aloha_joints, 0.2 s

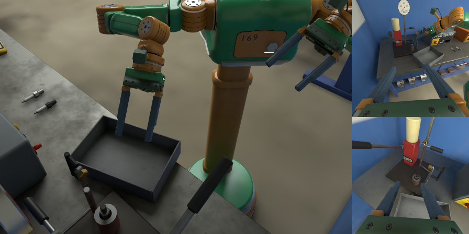R joints 88 90 -68 131 -119 79 60, 416 -335 237, 72 -22 -65, -30 -95 -1, 56. L joints 65 37 -20 141 -93 88 35, 317 7 312, 41 -76 -50, -85 -52 9, 80. Torso joints 826. Camera 859 -262 756, -68 3 -73, 4 100 0
[1.139, 0.642, -0.346, 2.464, -1.626, 1.539, 0.609, 1.00, 1.533, 1.563, -1.192, 2.291, -2.081, 1.372, 1.047, 0.70, 0.826]

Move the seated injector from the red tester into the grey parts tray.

[1.138, 0.643, -0.345, 2.464, -1.624, 1.538, 0.608, 1.00, 1.441, 1.324, -1.266, 2.112, -2.313, 1.457, 1.250, 0.60, 0.826]
